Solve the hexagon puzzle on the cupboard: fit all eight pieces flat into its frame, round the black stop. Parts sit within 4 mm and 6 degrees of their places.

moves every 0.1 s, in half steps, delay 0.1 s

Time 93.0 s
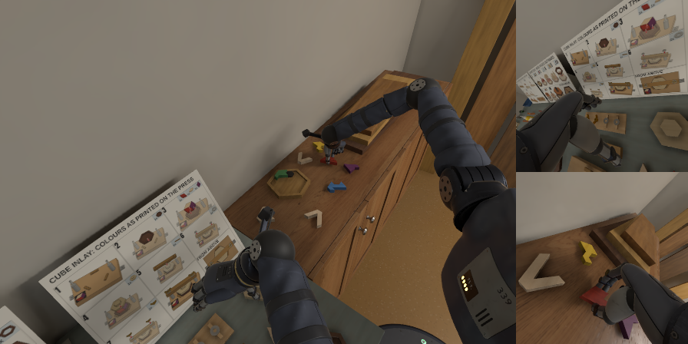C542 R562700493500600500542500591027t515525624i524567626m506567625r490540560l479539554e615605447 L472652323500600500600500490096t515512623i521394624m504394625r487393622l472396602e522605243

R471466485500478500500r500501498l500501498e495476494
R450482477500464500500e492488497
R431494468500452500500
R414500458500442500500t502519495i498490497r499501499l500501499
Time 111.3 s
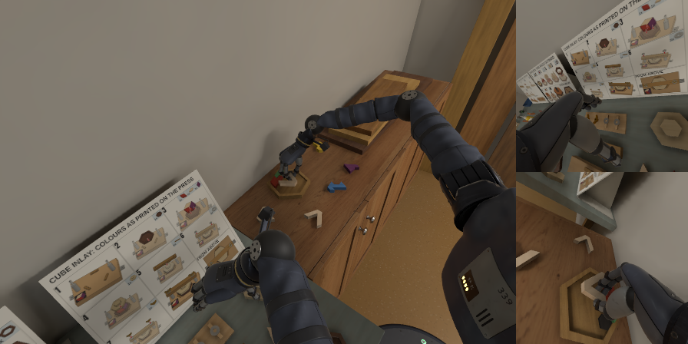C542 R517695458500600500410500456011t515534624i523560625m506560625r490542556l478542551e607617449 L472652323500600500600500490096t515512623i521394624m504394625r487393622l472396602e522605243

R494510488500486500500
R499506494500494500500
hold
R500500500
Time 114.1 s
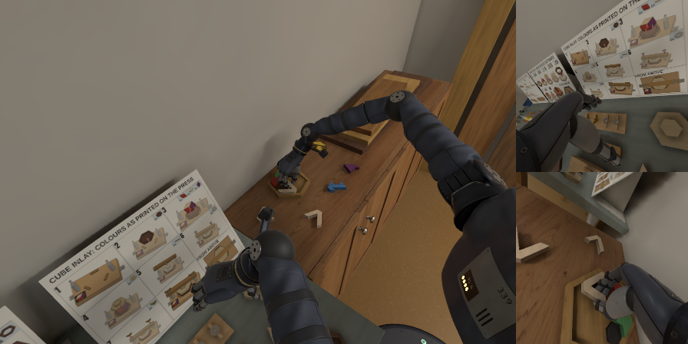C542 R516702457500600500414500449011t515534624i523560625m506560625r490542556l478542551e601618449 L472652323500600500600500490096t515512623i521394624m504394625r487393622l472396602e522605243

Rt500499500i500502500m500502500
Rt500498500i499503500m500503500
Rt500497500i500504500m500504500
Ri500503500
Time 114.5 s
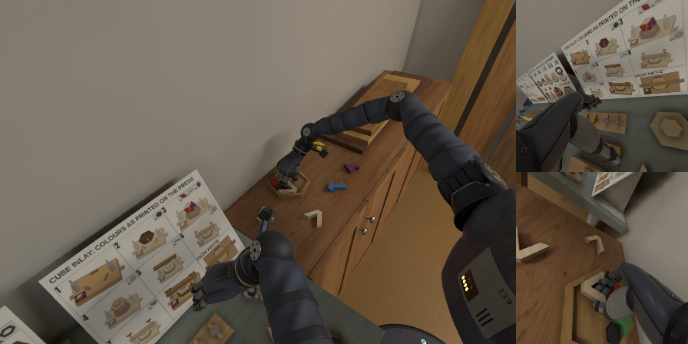C542 R516702457500600500414500449016t515531624i523562625m506562625r490542556l478542551e601618449 L472652323500600500600500490096t515512623i521394624m504394625r487393622l472396602e522605243

Rr500499502l500499501
Rm500501500r500497503l500500503
Rr500499506l500499503
Rr500500504l501498506
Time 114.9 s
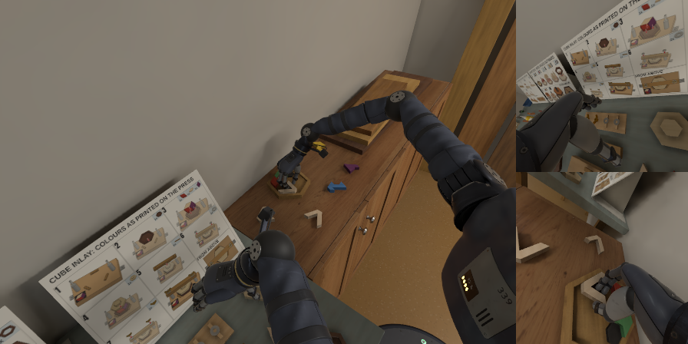C542 R516702457500600500414500449020t514529624i523564625m506565625r490540559l478541553e601618449 L472652323500600500600500490096t515512623i521394624m504394625r487393622l472396602e522605243

Ri501501500r500500503l501499503
Rr500501504l500500503
Rl500500502
Rr500500502
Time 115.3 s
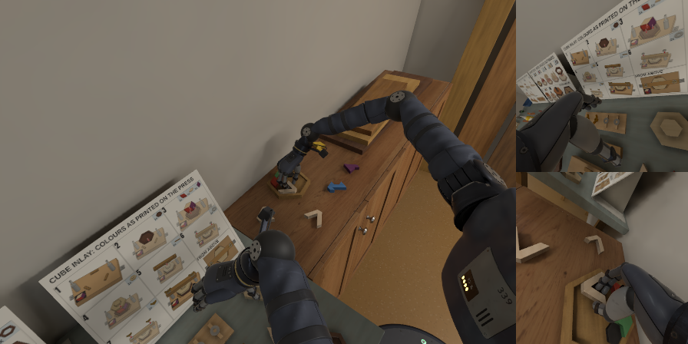C542 R516702457500600500414500449021t514529624i524565625m506565625r490541564l478540558e601618449 L472652323500600500600500490096t515512623i521394624m504394625r487393622l472396602e522605243

Rr500500502
Rr500499501l500499501
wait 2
R500494500
R500486500l501500500
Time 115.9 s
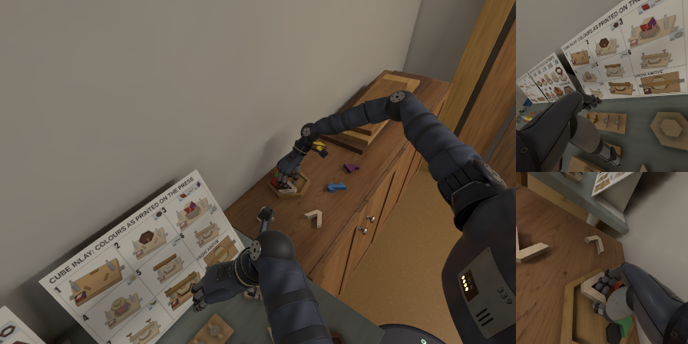C542 R516702457500600500414500449021t514529624i524565625m506565625r490540566l478539559e602618449 L472652323500600500600500490096t515512623i521394624m504394625r487393622l472396602e522605243

R500476500
R501468498
R501472498
R500482500
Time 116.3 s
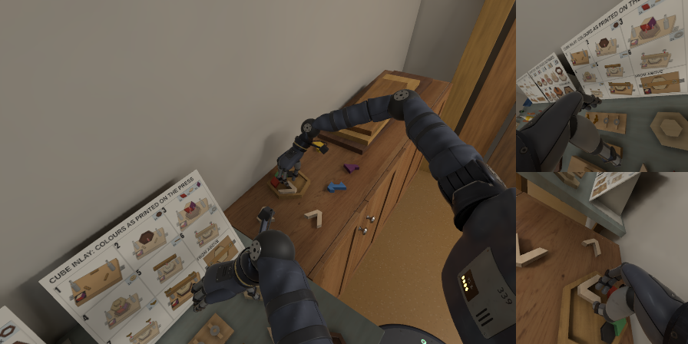C542 R516696457500600500414500449021t514529624i524565625m506565625r490540566l479539559e604617449 L472652323500600500600500490096t515512623i521394624m504394625r487393622l472396602e522605243

R500490500
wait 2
R500500500
Rt501499500
Rt500495501i499506502m500497498
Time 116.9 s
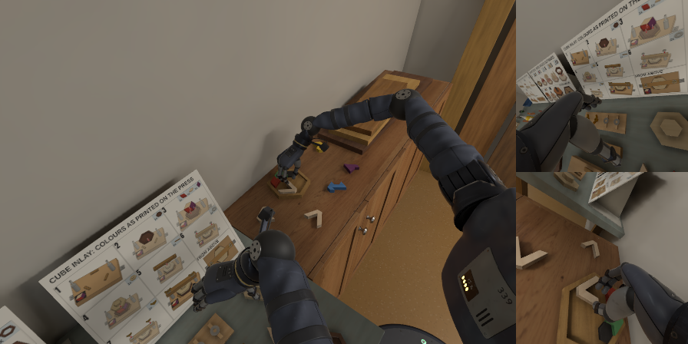C542 R516695457500600500414500449021t515529624i524565625m506565625r490540566l479539559e605617449 L472652323500600500600500490096t515512623i521394624m504394625r487393622l472396602e522605243

Rt500483503i497519503m499485486
Rt500470501i494531500m499479468
Rt500466498i495532497m500483456
Rt500474496i494522496m501493468
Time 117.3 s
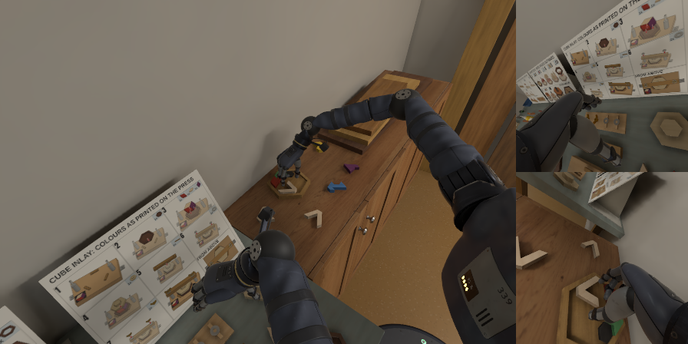C542 R516695457500600500414500449060t515497625i518600626m505543586r490540566l479539559e605617449 L472652323500600500600500490096t515512623i521394624m504394625r487393622l472396602e522605243

Rt500486497
Rm501500495
Rm500501496
hold
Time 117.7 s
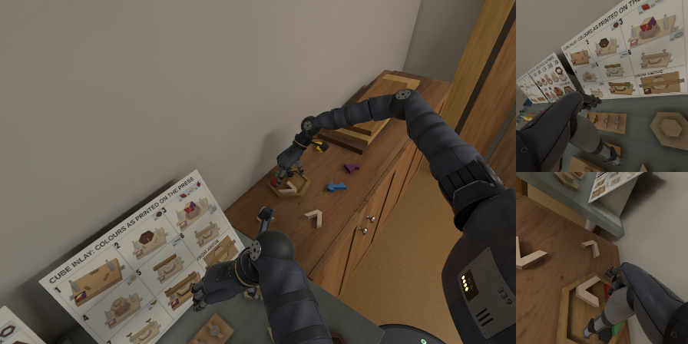C542 R516695457500600500414500449072t515488623i515605624m506543576r490540566l479539559e605617449 L472652323500600500600500490096t515512623i521394624m504394625r487393622l472396602e522605243

hold
Rm500500499
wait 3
R506500509500508500500t500509502i499489502
R511500518502518501500
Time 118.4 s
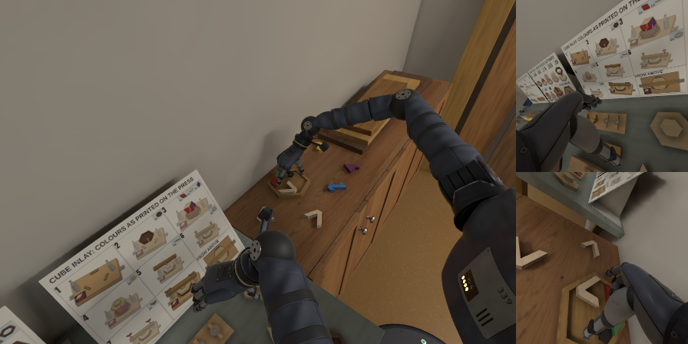C542 R517695457500600500413500451069t515489623i515603624m506544574r490540566l479539559e605617449 L472652323500600500600500490096t515512623i521394624m504394625r487393622l472396602e522605243

R521500528503528502500t500508501i500491501
R528498536504534501500t500504500i500495500
R529500542504540501500t500503500e568614496
R532502554504550501500t500504500i500498500
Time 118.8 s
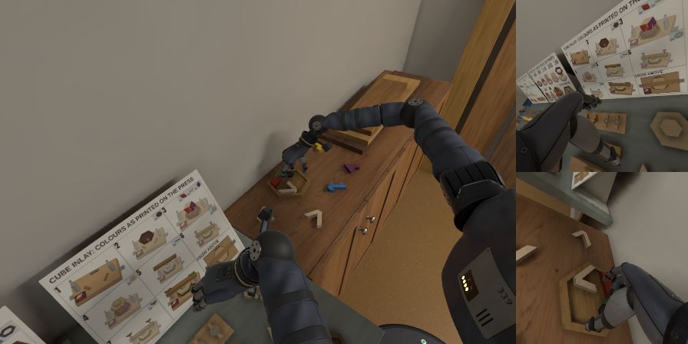C542 R521695465499600502404499474055t515498625i515592625m506544574r490540566l479539559e618633449 L472652323500600500600500490096t515512623i521394624m504394625r487393622l472396602e522605243

R542502567507560500500t500501500i500498500
R546498575508568499500t500507501i500492501m500500499r500500499l500500499
R550498580510574497500t500501500i500498500m500499500r499500500l500500501
R551500581510576497500t500507500i500493500m500500499r500501499l500500499
